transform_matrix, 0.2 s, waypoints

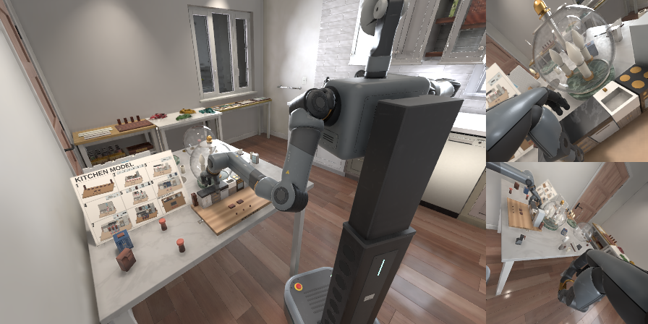R 512 -251 1205, 1 0 -100, 42 91 0, 1, tips 17 34 123, 25 59 124, 6 45 64, -14 43 56. L 345 547 956, 2 2 -100, -91 -41 -2, 73, tips 17 -2 123, 28 -91 124, 6 -91 124, -13 -40 66. Base. Camera -527 587 1524, 87 -20 -45, -25 -97 -5
right matrix: -0.908 0.419 0.007 0.512 0.419 0.908 -0.002 -0.251 -0.007 0.001 -1.000 1.205; gripper: 0.001; thumb: 0.017 0.034 0.123; index: 0.025 0.059 0.124; middle: 0.006 0.045 0.064; ring: -0.014 0.043 0.056
left matrix: 0.413 -0.911 0.019 0.345 -0.911 -0.413 0.016 0.547 -0.006 -0.024 -1.000 0.956; gripper: 0.073; thumb: 0.017 -0.002 0.123; index: 0.028 -0.091 0.124; middle: 0.006 -0.091 0.124; ring: -0.013 -0.040 0.066
base: 0.000 0.000 0.000

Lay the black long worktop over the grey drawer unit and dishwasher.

right matrix: -0.907 0.421 0.010 0.512 0.422 0.907 -0.001 -0.250 -0.010 0.004 -1.000 1.205; gripper: 0.000; thumb: 0.017 0.041 0.121; index: 0.024 0.053 0.122; ring: -0.013 0.043 0.057
left matrix: 0.413 -0.911 0.019 0.350 -0.911 -0.413 0.014 0.541 -0.005 -0.023 -1.000 1.019; thumb: 0.016 -0.001 0.123; index: 0.027 -0.091 0.124
